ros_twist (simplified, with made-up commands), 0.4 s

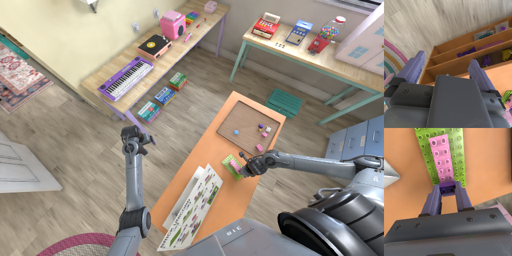R 163 -357 862, 0 0 -100, 28 -96 0, 30. L 529 154 960, 0 0 -100, 0 -100 0, 94. Base. Camera 215 -23 1731, 37 -16 -92, -39 -92 0

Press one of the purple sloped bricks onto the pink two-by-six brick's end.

right_twist: {linear: {x: 0.000, y: 0.000, z: -0.032}, angular: {x: 0.00, y: 0.00, z: 0.00}}
right_gripper: {position: 0.000}
left_twist: {linear: {x: 0.000, y: 0.000, z: 0.000}, angular: {x: 0.00, y: 0.00, z: 0.00}}
left_gripper: {position: 0.094}
cmd_vel: {linear: {x: 0.000, y: 0.000}, angular: {z: 0.000}}
